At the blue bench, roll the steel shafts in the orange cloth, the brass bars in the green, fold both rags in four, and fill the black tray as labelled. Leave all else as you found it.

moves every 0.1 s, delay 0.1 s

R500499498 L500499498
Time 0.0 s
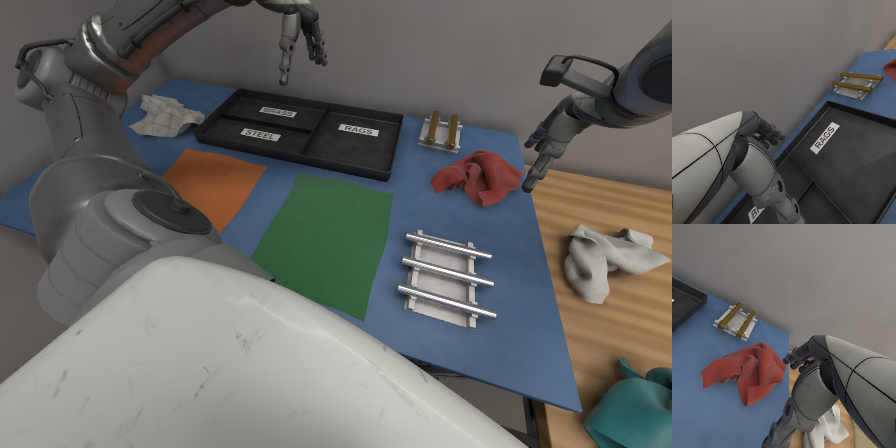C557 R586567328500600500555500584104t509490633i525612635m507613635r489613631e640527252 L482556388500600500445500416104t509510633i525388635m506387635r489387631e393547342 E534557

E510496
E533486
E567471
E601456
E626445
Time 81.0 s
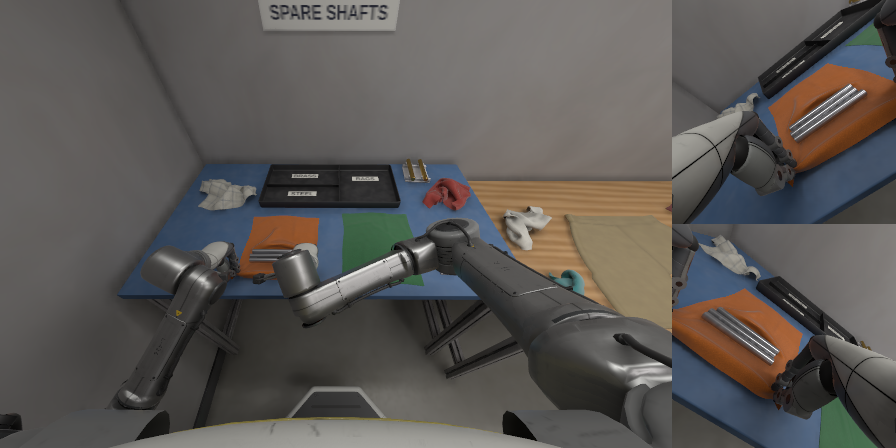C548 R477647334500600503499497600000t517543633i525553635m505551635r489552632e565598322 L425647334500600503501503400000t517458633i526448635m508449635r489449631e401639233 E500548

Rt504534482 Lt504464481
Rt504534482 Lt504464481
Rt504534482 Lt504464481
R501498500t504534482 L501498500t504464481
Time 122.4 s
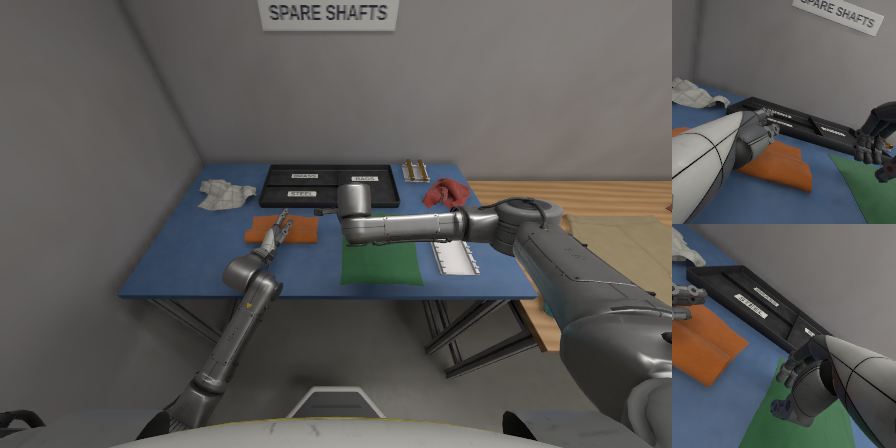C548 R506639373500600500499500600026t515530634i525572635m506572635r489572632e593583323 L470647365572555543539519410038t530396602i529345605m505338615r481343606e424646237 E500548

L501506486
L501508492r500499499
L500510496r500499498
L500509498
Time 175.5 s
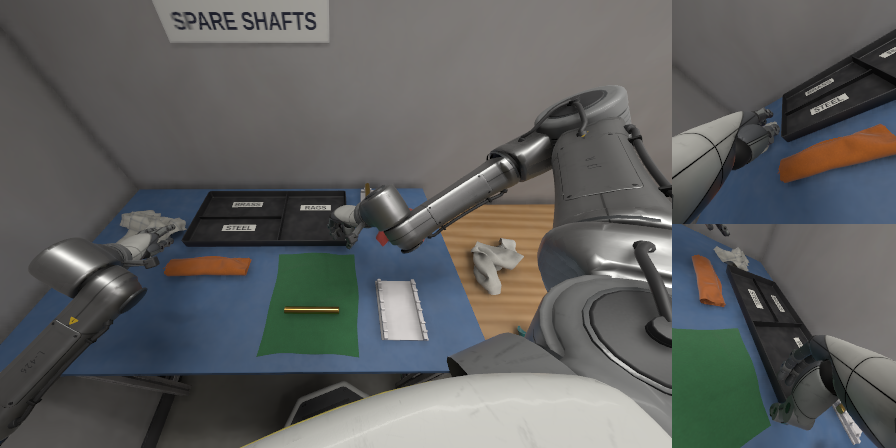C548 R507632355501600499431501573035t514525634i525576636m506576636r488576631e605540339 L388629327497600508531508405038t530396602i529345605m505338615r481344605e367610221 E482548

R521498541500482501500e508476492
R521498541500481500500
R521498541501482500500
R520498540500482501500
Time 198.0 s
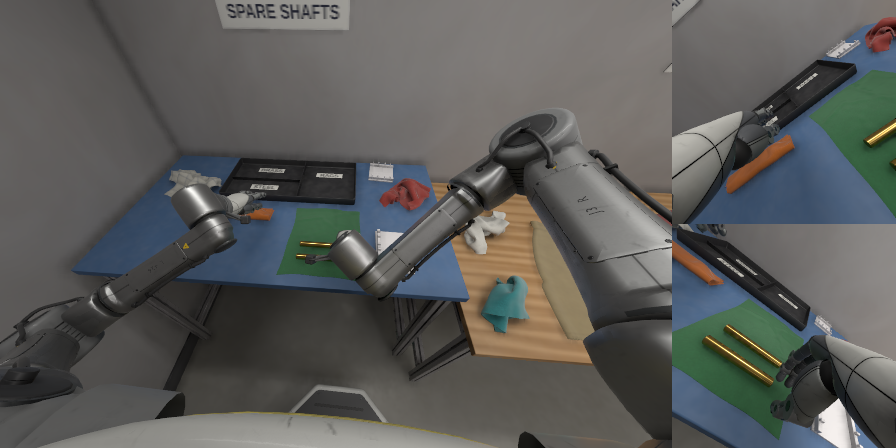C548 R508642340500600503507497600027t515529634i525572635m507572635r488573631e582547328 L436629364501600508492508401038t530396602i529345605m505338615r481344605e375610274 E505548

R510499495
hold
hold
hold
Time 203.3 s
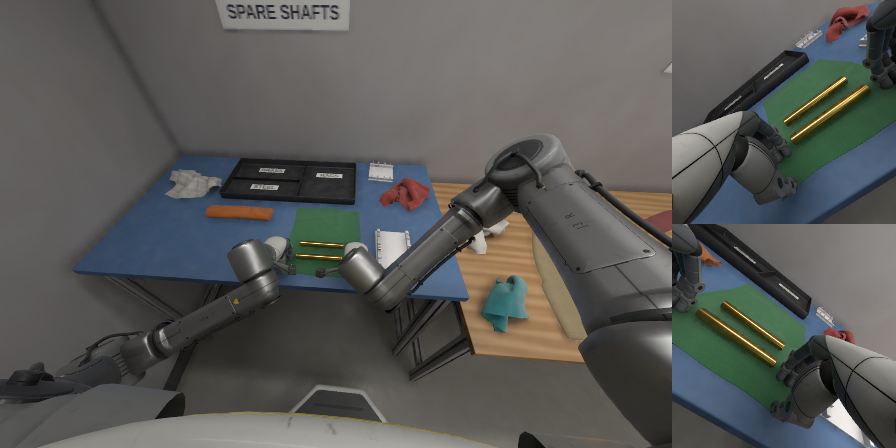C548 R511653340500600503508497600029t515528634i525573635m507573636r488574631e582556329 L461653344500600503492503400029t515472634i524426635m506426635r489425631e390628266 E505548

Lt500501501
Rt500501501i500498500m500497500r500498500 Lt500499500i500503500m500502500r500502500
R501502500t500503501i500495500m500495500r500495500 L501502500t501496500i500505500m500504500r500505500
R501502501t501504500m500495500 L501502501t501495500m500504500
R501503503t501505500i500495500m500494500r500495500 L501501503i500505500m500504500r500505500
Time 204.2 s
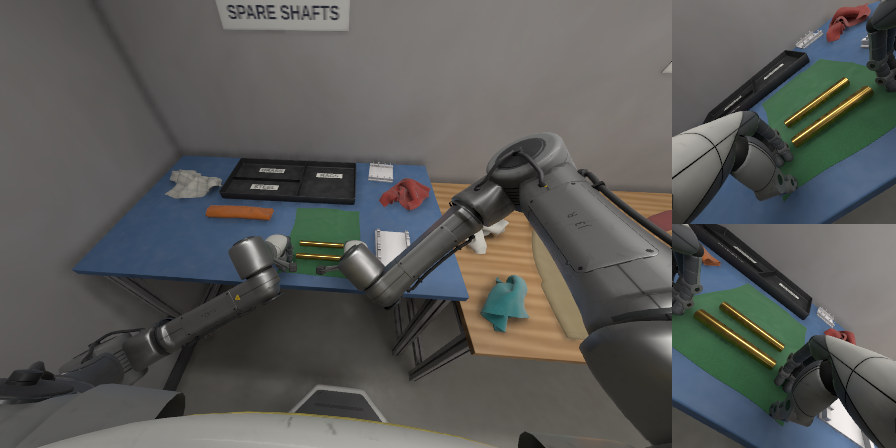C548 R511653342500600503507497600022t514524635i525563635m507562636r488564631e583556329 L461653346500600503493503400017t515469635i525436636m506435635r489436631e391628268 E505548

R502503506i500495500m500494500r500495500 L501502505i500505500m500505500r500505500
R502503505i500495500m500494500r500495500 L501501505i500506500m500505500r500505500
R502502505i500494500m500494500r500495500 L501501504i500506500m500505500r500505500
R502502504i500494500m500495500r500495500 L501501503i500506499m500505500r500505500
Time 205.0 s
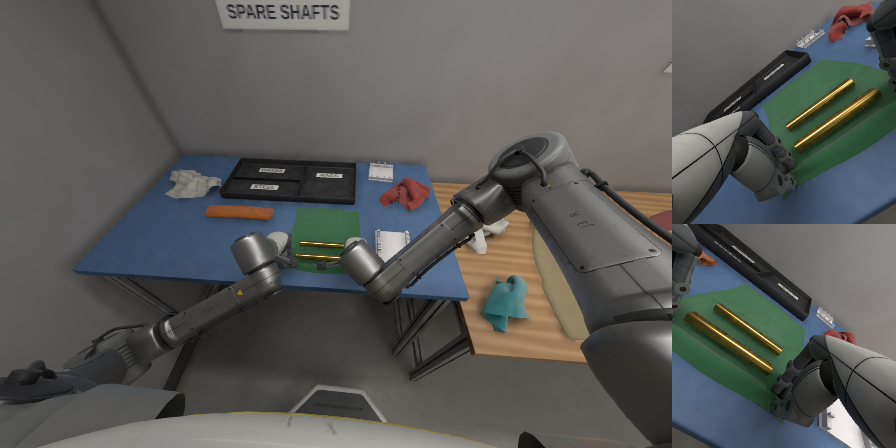C548 R512653344500600503508497600000t516534634i524549634m507550635r488552632e583556328 L461653348500600503493503400005t515469635i525448635m506447635r489447631e392627269 E505548

Rt504537483i495482491 Lt504468489i496513494m499506496
Rt504535483 Lt505459481i495519490m499509494
Rt504535483i494480490 Lt505462482
R501500499t504535482i493479488m501491494 L501499499t505463481i493521489m500509495
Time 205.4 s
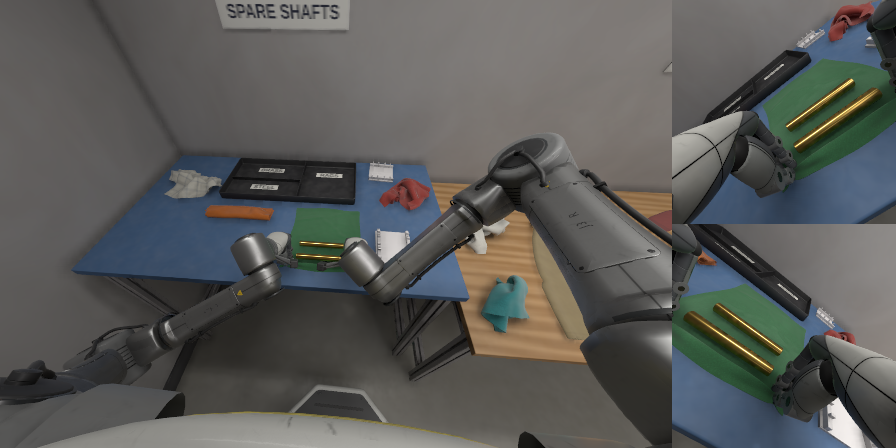C548 R512653344500600504508496600000t517540633i525551635m504548634r488551631e583556328 L461653348500600503493503400000t517460633i525449635m505450633r489448631e392627269 E505548

Rt504535482 Lt505464481
R501498499t504535482 L501498500t505463481m500510495
R501497500t504535482e498494501 L501497500t505463481i493522488
R501495500t504534482e499492501 L501495500t505462481
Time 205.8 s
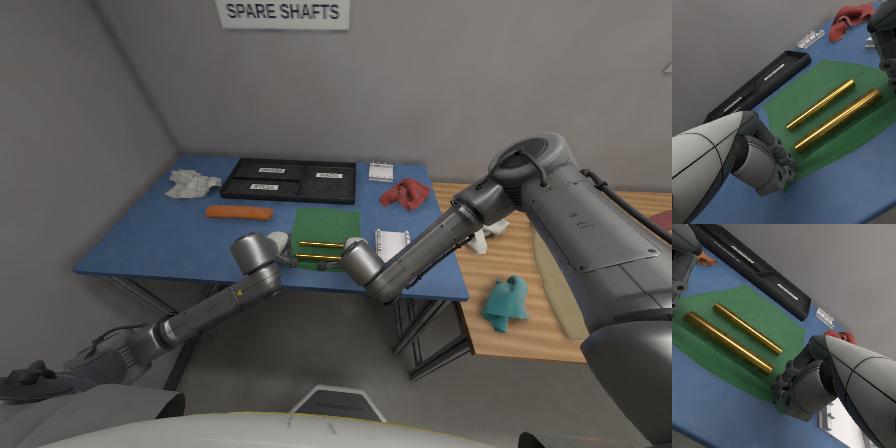C548 R512653344500600504508496600000t517541632i526551635m505549634r488551631e583555328 L461653348500600503493503400000t517460633i525449635m507450634r489448631e392627269 E505548

R500494500t504534482e501495500 L500494500t505462480
R500493500t504534483i493479489e502495500 L500493500t505462480
R501493500t504534483 L501493500t505462480
R501493499t504534482 L501493499t505462480
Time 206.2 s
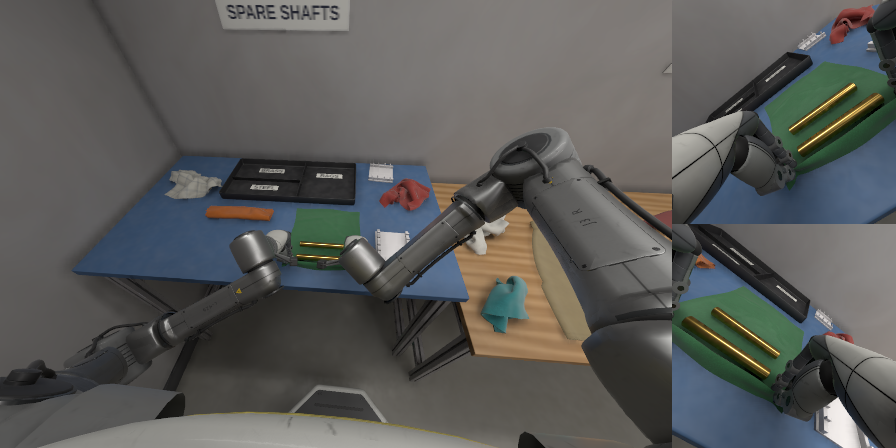C548 R512651345500600504508496600000t517541633i525551635m505549634r488551631e583553328 L461651348500600503493503400000t517459633i525448635m508450634r489448631e391627269 E505548

R501492499t504535482i493478488 L501492500t505462480
R500494499t504535482 L500493499t505462480
R500495499t504535482 L501494499t505462480
R501496499t504535482 L501495499t505462480
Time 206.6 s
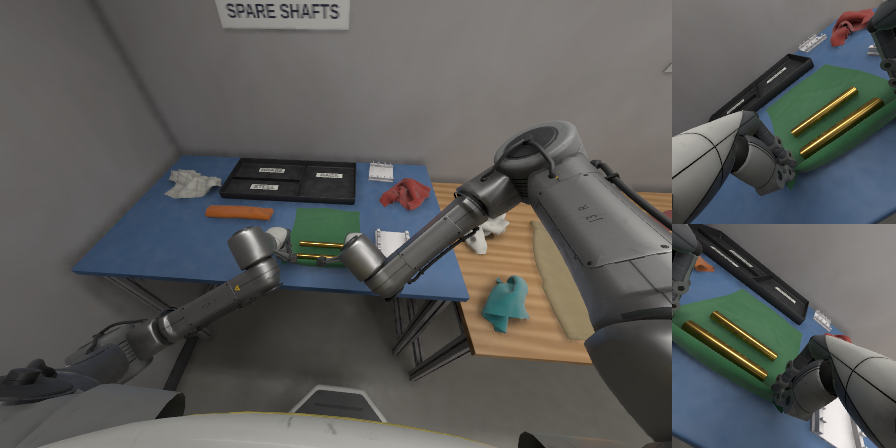C548 R512648345500600504508496600000t517541633i525551635m505549634r488551631e583551328 L461648348500600503493503400000t517459633i525448635m508450634r489448631e392626271 E505548

R501497499t504534482 Lt505462480
R501498499t504534482 L500498499t505462480
Rt504535482 Lt505462480
Rt504535482 Lt505462480
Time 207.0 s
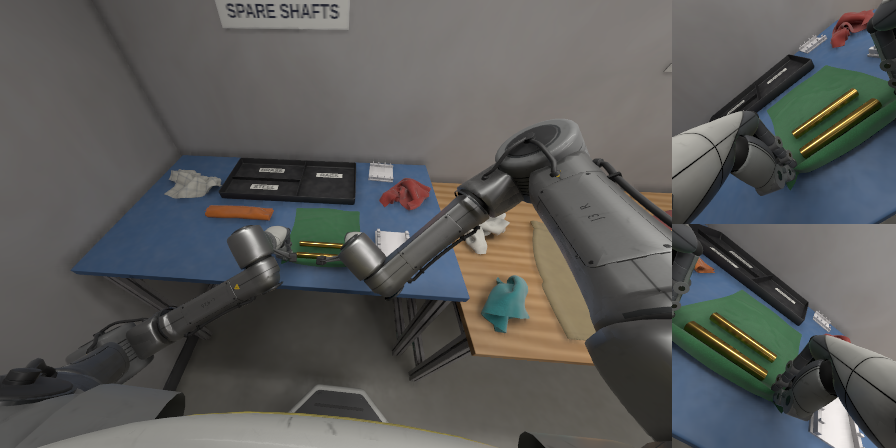C548 R512648345500600504508496600000t517541633i525551635m505549634r488551631e584551328 L461647348500600503493503400000t517459633i525448635m508450634r489448631e392626271 E505548

Rt504535482 Lt505462480
Rt504534482 Lt505462480
Rt504534482 Lt505462480
R501499499t504534482 L501499499t505462480
R501498499t504535482 L501498499t505462480
R501497500t504535482 L501497500499500500500t505462480
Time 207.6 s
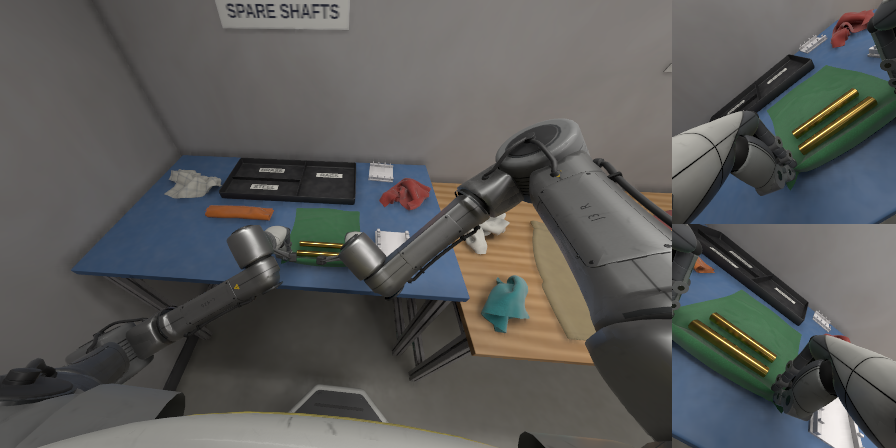C548 R512647345500600504508496600000t517541633i525551635m505550634r488551631e584550328 L461647348500600503493503400000t517459633i525448635m508450634r489448631e392626271 E505548

R501496501499500500500t504534482 L501495501t505462480
R501495502t504534482 L501494502499500501500t505462480
R501494503498500500500t504534482 L501494503499500501500t505462480
R501493503t504535482 L501493503498500500500t505462480
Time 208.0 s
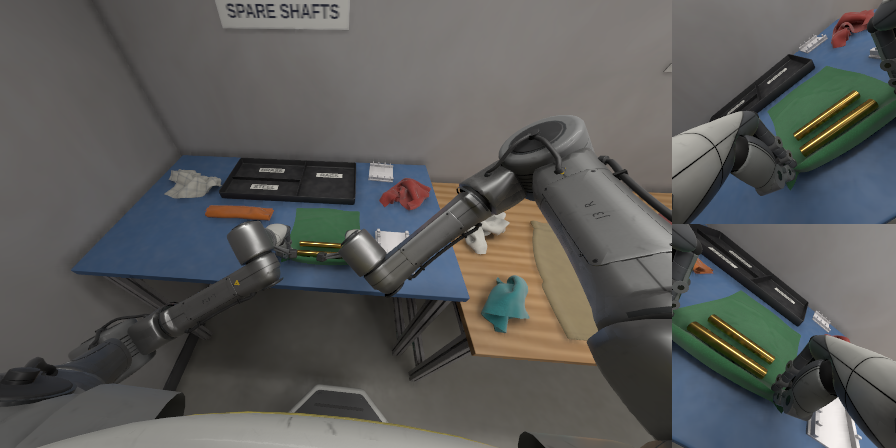C548 R512646346501600503508497600000t517541633i525551635m505550634r488551631e584549328 L461646349500600502493502400000t517459633i525448635m508450634r489448631e392626273 E505548

R501493503499500501500t504535482 L501493503t505462480
R501494503499500501500t504534482 L501494503498500500500t505462480
R501494504498500500500t504534482 L501494504t505462480
R501495505498500500500t504534482 L501494505498500501500t505462480
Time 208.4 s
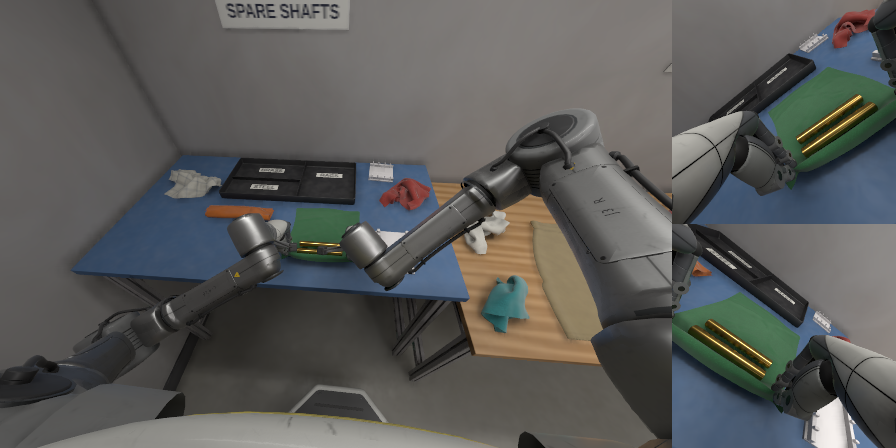C548 R512644348500600500508500600000t517541633i525551635m505550634r488551631e585546328 L461643351500600499493499400000t517459633i525448635m508450635r489448631e393624277 E505548

R501495505498500500500t504534482e501492500 L501495505498500501500t505462480
R501496505498500501500t504534482e500490500 L501496505498500500500t505462480
R502495506497500501500t504534482e502491499 L501495506498500500500t505462480
R502496507497500500500t504534482 L501495507497500500500t505462480
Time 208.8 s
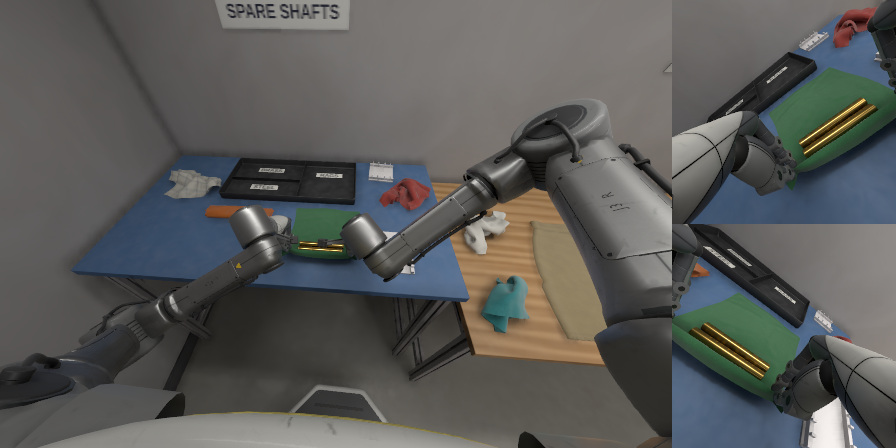C548 R512642350499600496508504600000t517541633i525552635m505550634r488551631e586543327 L461642354500600496493496400000t517459633i525448635m508450635r489448631e394623281 E505548

R502496508497500500500t504535482 L502496508497500501500t505462480
R501496510496500500500t504534482 L502497510496500501500t505462480
R502497511496500501500t504534482 L502497511496500500500t505462480
R502498511496500500500t504534482 L501497511496500500500t505462480
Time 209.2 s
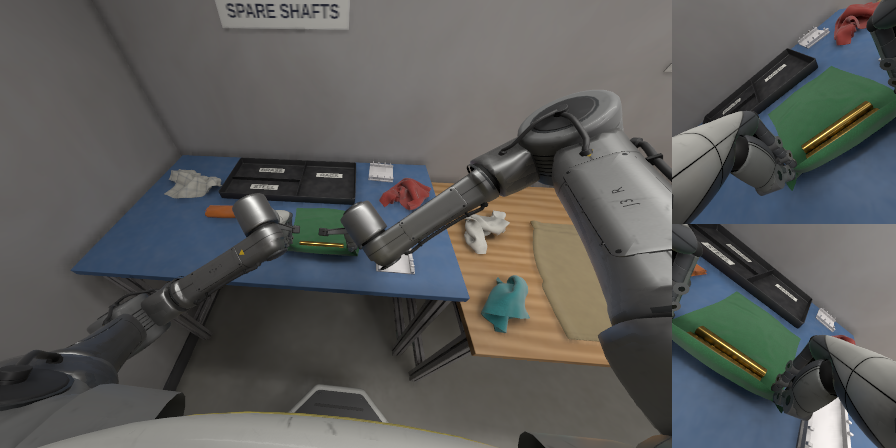C548 R512641354499600491508509599000t517541633i525552635m505550634r488551631e586540327 L462641358499600490493490401000t517459633i525448635m508450635r489448631e396621286 E505548

R502499511496500500500t504534482 L501499511496500501500t505462480e504492515
R501500511495500501500t504534482 L502500511495500501500t505462480
R502501512495500501500t504534482 L502501512495500500500t505462480
R502503512496500501500t504534482 L502502512496500500500t505462480
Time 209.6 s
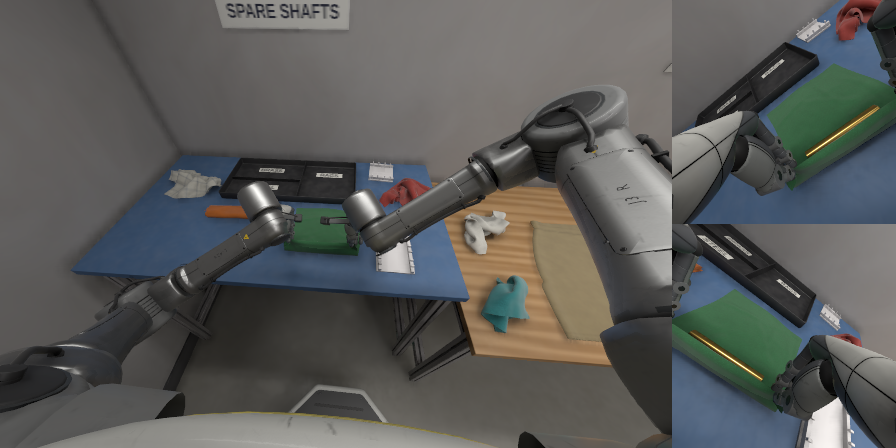C548 R513641358499599485508515599000t517542633i525552635m505550634r488551631e586539327 L462641362498599484493484402000t517459633i525448635m508449635r489448631e397619291 E505548

R502504512496500500500t504534482 L502504512496500500500t505462480
R502505512496500500500t504534482e493500502 L502505512496500500500t505462480
R502504512497500501500t504534482e492499502 L501505512496500501500t505462480
R501506511497500501500t504534482e493502502 L501506511497500501500t505462480
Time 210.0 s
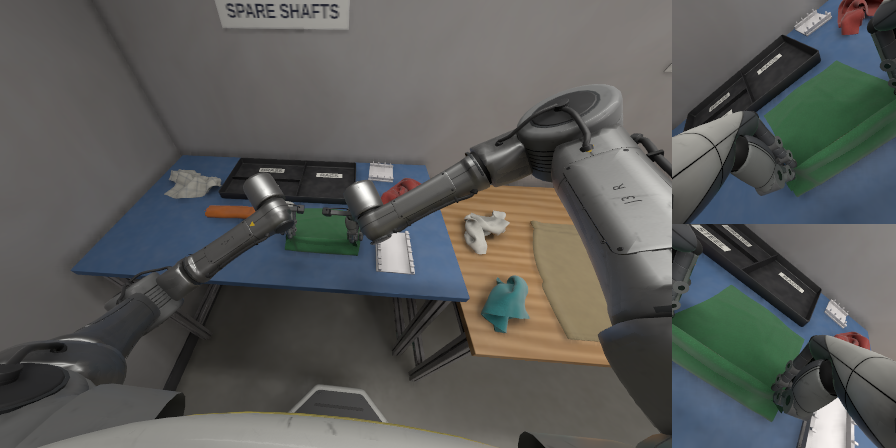C548 R513644364498598478507522597000t517542633i525552635m505550634r488551631e584539327 L463644368498597477493477403000t517459633i525448635m508449635r489448631e401617296 E505548

R501507509497500501500t504534482e494507502 L501507510498500500500t505462480
R502508508498500500500t504534482 L501508508498500500500t505462480
R502508508t504534482 L501508508t505462480
R502507507501500500500t504534482 L502507507501500500500t505462480
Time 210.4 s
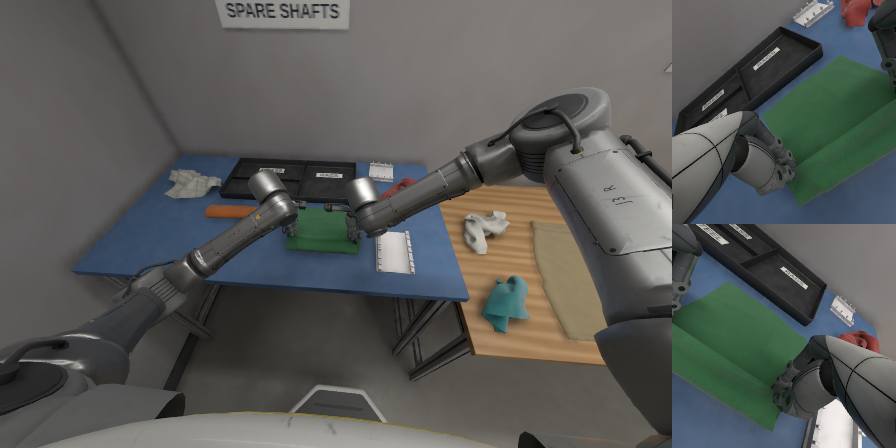C548 R514647368498597475507525596000t517542633i525552635m505550634r488551631e582541328 L463647372498596473493473404000t517459633i525448635m508449635r489448631e403616298 E505548

R501506505502500500500t504534482 L501506506503500500500t505462480
R501505504503500500500t504534482 L501505504504500500500t505462480
R501505503504500500500t504534482 L501504503504500500500t505462480
R501504502t504534482 L501503502t505462480
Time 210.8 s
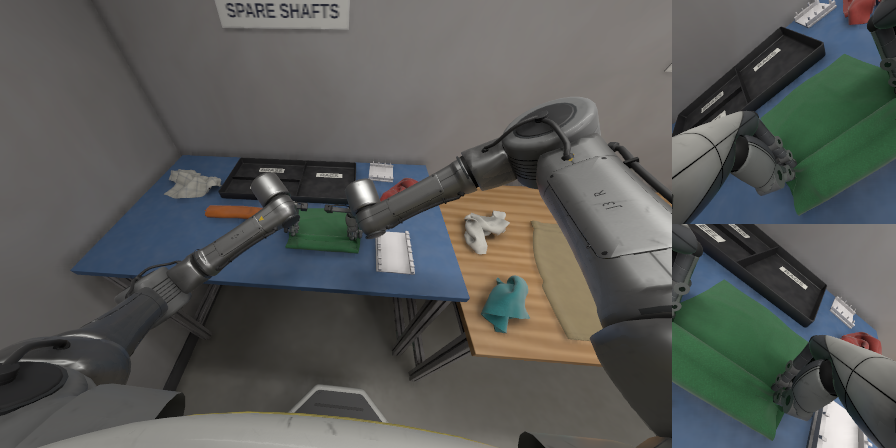C548 R514650371498598478507522597000t517542633i525552635m505550634r488551631e582544328 L463650375498597478493477403000t517459633i525448635m508449635r489448631e404617298 E505548

R501502501502500500500t504534482 L501502501502500500500t505462480
Rt504534482 Lt505462480
Rt504534482 Lt505462480
R501499499t504534482 Lt505462480
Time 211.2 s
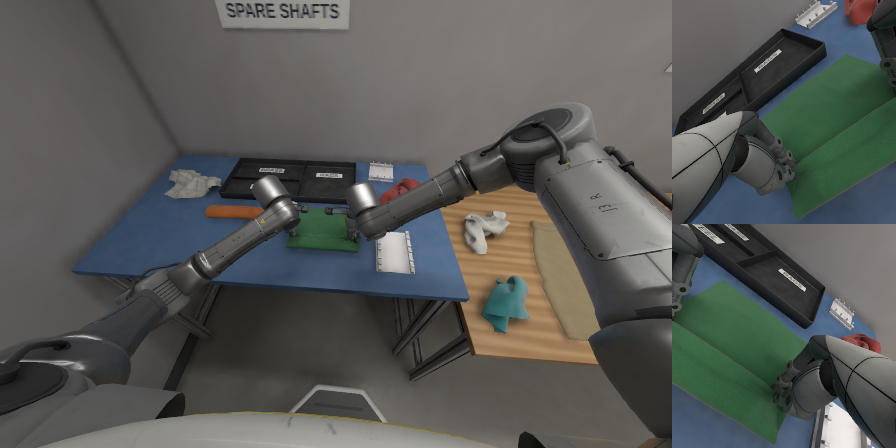C548 R514650371498598480507520598000t517542633i525552635m505550634r488551631e582545328 L463651375498598479493479402000t517459633i525448635m508449635r489448631e403617297 E505548

Rt504534482 Lt505462480
Rt504534482 Lt505462480
Rt504534482 Lt505462480
Rt504534482 Lt505462480
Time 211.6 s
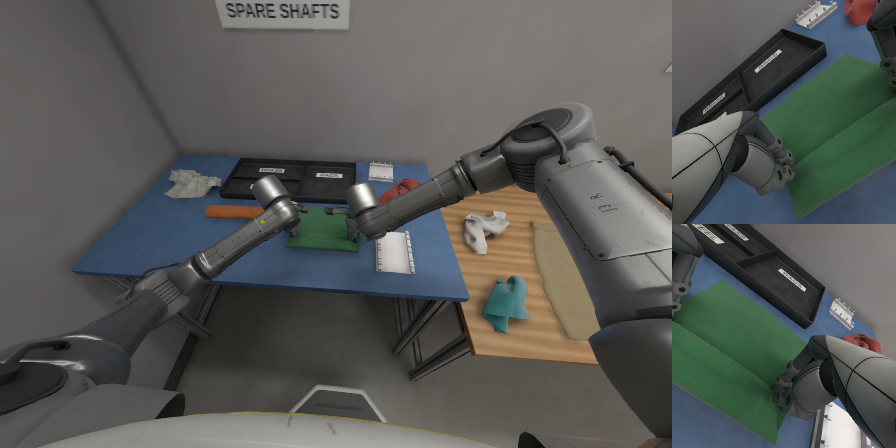C548 R514650371498598480507520598000t517542633i525552635m505550634r488551631e582545328 L463651375498598479493479402000t517459633i525448635m508449635r489448631e403617297 E505548

R501500498501500500500t504534482 L500499498t505462480
R501500497t504534482 L500500497501500500500t505462480
R501501496502500500500t504534482 L500501497502500500500t505462480
R500501496t504534482 L500501496502500500500t505462480
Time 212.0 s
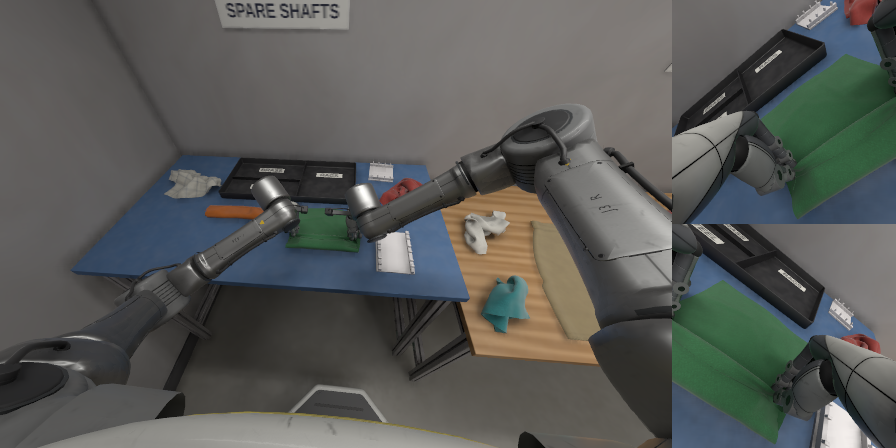C548 R514651371498598481507519598000t517542633i525552635m505550634r488551631e583546328 L463651375498598480493480402000t517459633i525448635m508449635r489448631e403618296 E505548

R500501496502500499500t504534482 L500501496502500499500t505462480
R500500496t504534482 L500500496t505462480
R501500497501500500500t504534482 L500500497501500500500t505462480
R501500498t504534482 Lt505462480
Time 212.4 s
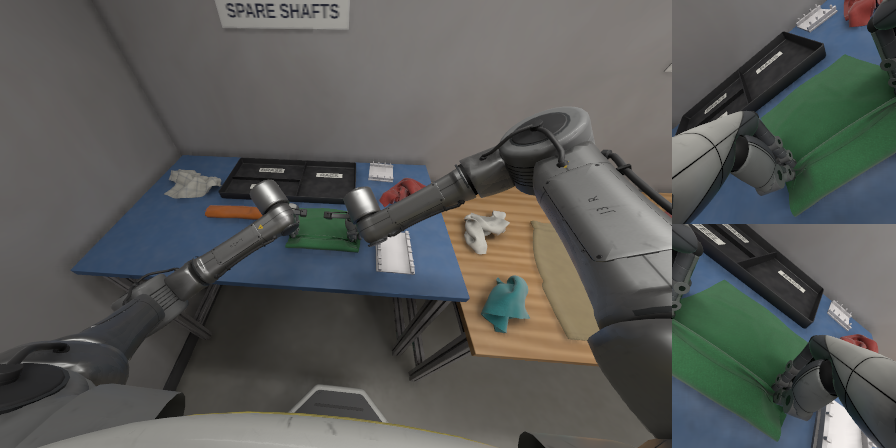C548 R514651370499599483507517598000t517542633i525552635m505550634r488551631e583546328 L463651374499598482493482402000t517459633i525448635m508449635r489448631e402619295 E505548

R501500499t504534482 Lt505462480
Rt504534482 L501499499t505462480
Rt504534482 Lt505462480
Rt504534482 Lt505462480
Rt503528487i495483492m500494496r500503500 Lt504469485i494517491m498507495r500497500
R501499499501500500500t500510496i499502499m501507499r500512501 L501499499501500500500t501487495i499498499m499495499r500491500
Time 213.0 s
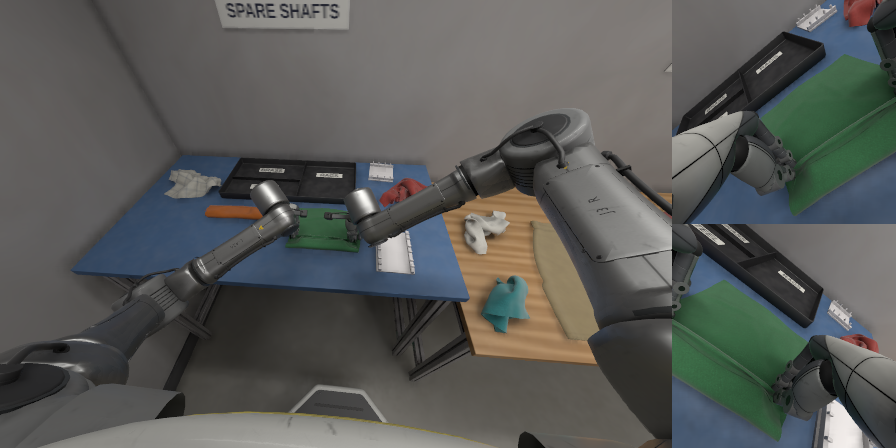C548 R514652370499599483507517598000t517542633i525552635m505550634r488551631e583547328 L463652374499598482493482402000t517459633i525448635m508449635r489448631e402619295 E505548

R501498500502500500500t498493501i501515501m501515501r500517501 L501499500502500500500t499506500i500484501m499485501r500487500
R501498501503500500500t498487502i501518501m502521502r500517500 L501498501503500500500t498513501i500480502m499484501r500483501
R501498501503500500500t497483502i499518499m501518501 L501498501504500500500t497517502i499483500m498482501r500487500
R501498501504500500500t499492501i499508499m501509500 L500498501504500500500t498509501i499493499m499491500r500493500
